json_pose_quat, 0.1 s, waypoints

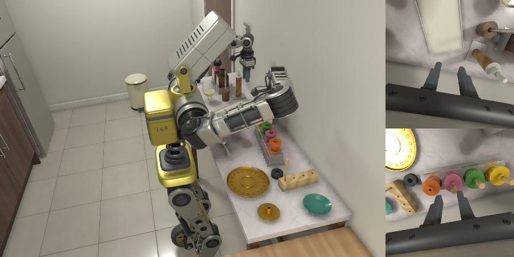R 404 -53 183, 0 0 -100, 6 100 0, 30. L 429 381 171, -1 -1 -100, -1 100 -1, 34. Base. Camera -70 -1061 923, 10 81 -58, 98 -18 -8
{"right": {"position": [0.404, -0.053, 0.183], "rotation": [0.001, 0.031, 1.000, 0.000], "gripper": 0.030}, "left": {"position": [0.429, 0.381, 0.171], "rotation": [0.005, 0.003, -1.000, 0.003], "gripper": 0.034}, "base": [0.000, 0.000, 0.000]}

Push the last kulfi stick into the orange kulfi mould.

{"right": {"position": [0.393, -0.132, 0.197], "rotation": [0.002, 0.163, 0.987, 0.001]}, "left": {"position": [0.429, 0.381, 0.172]}, "base": [0.001, 0.000, -0.001]}
